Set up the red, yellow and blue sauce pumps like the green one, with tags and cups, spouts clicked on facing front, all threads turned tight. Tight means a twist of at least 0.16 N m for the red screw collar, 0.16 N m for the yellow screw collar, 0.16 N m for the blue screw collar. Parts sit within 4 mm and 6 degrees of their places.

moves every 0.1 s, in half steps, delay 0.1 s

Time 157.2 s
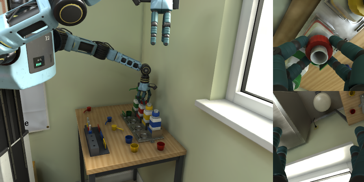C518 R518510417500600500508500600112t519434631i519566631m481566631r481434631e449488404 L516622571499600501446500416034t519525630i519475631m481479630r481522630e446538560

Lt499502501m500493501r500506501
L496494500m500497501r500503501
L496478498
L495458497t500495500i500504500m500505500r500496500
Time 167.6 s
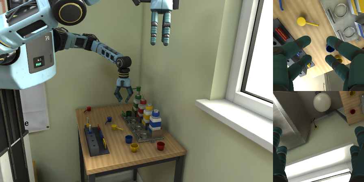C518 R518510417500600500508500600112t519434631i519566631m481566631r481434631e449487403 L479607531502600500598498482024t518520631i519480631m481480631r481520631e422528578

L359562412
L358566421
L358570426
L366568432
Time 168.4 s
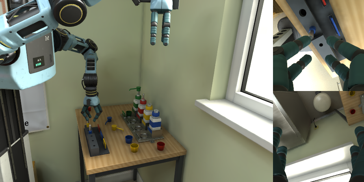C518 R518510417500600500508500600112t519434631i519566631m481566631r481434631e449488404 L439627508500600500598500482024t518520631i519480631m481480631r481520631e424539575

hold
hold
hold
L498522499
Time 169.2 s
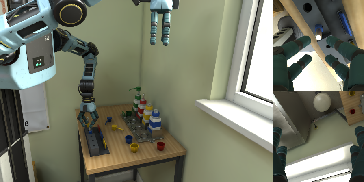C518 R518510417500600500508500600112t519434631i519566631m481566631r481434631e449488405 L437636507500600500598500482022t518519631i519481631m481481631r481519631e427543572

L498524499t500495500i500504500m500505500
Lt500495500i500504500m500505500r500495500
Li500504500r500496500
Lt500496499i500506498m500507498r500494498
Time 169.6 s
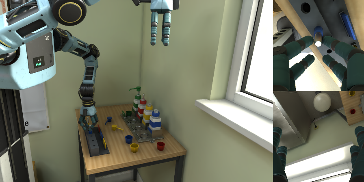C518 R518510417500600500508500600112t519434631i519566631m481566631r481434631e449487404 L437639507500600500598500482011t518513631i519486631m481487631r481514631e427544571

Lt500487494i500520491m500520490r500480491
Lt500480490i500529484m500529483r500472484
Lt500483492i500524487m500521488r500479488
Lt500485493i500522489m500516491r500484491
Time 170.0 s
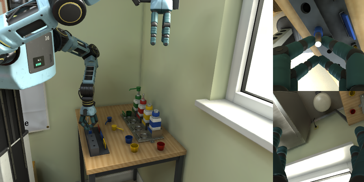C518 R518510417500600500508500600112t519434631i519566631m481566631r481434631e449487404 L437639507500600500598500482006t518510630i519488630m481495628r481506628e427544571

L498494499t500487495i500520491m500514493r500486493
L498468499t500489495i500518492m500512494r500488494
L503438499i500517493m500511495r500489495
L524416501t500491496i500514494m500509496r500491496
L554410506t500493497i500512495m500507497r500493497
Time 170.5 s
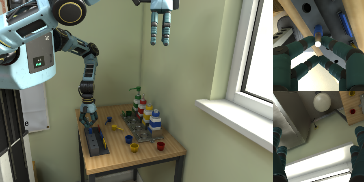C518 R518510417500600500508500600112t519434631i519566631m481566631r481434631e449487404 L438632507500600500598500482006t518510630i519488630m481495628r481506629e426541573

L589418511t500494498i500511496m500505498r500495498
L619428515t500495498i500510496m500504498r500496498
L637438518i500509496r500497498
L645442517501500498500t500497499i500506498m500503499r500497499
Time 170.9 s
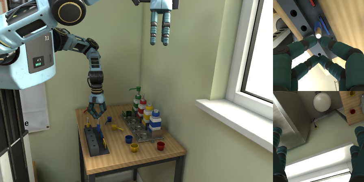C518 R518510417500600500508500600112t519434631i519566631m481566631r481434631e449487404 L455619510500600500598500482000t518507629i519494628m481494629r481507629e427535574

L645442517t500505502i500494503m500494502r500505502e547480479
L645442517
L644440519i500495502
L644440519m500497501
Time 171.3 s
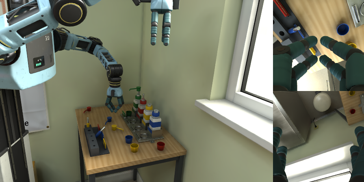C518 R518510417500600500508500600112t519434631i519566631m481566631r481434631e449488404 L479610513500600500598500482006t518511631i519489631m481489630r481511630e435532571

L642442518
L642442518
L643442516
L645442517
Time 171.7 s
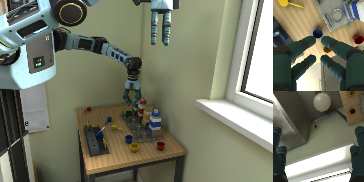C518 R518510417500600500508500600112t519434631i519566631m481566631r481434631e449488404 L503601516499600500598501482007t518512631i519488631m481488631r481511631e444531563

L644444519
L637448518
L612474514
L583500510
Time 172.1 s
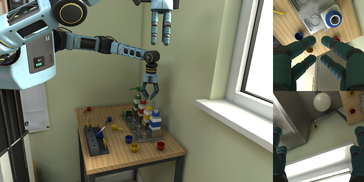C518 R518510417500600500508500600112t519434631i519566631m481566631r481434631e449488404 L526593519499600499598501482008t518512631i519488631m481488631r481511631e456529550

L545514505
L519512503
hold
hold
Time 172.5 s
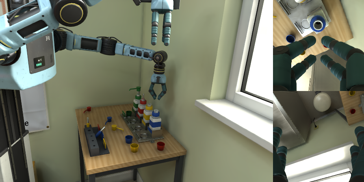C518 R518510417500600500508500600112t519434631i519566631m481566631r481434631e449488404 L532595520500600500598500482008t518512631i519488631m481488631r481511631e459530544

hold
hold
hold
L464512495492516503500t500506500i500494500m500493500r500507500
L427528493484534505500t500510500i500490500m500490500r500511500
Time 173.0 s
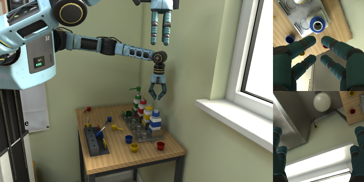C518 R518510417500600500508500600112t519434631i519566631m481566631r481434631e449488404 L532595520500600500598500482008t518512631i519488631m481488631r481512631e459530545

L387544491475554509500
L363554489470566514500m500494500e437520582
Re500500496 L349560486468574517500
L346562484468578522500
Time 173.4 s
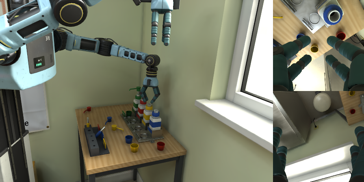C518 R518510417500600500508500600112t519434631i519566631m481566631r481434631e449488405 L515602518494599488589500454026t518522631i519479631m481479631r481522631e449534559

L345564482470578527500
L346564480473578531500
L347564481476578533500
L346564483480578534500
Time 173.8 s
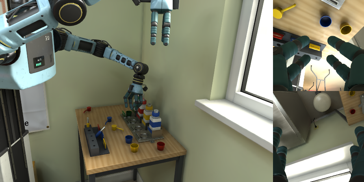C518 R518510417500600500508500600112t519434631i519566631m481566631r481434631e449487404 L490613515473594480561500421027t518522631i519478631m481478631r481522631e442538564

L346564483483578536500
L347562481487576538500
L364556480491568534500
L388546482496556529500
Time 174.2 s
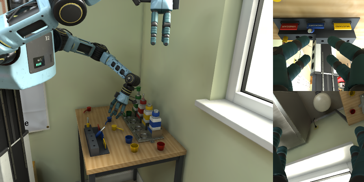C518 R518510417500600500508500600112t519434631i519566631m481566631r481434631e449487404 L465623513448585489522500402027t518522631i519478631m481478631r481522631e441543562

L427528489497536519500
hold
hold
hold
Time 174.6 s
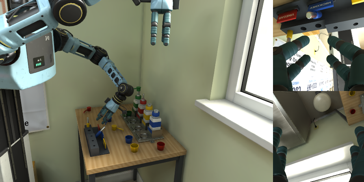C518 R518510417500600500508500600112t519434631i519566631m481566631r481434631e449488404 L454628512438579499502500400027t518522631i519478631m481478631r481522631e442546560

hold
hold
L502512505501482507500
L504526514500462513500
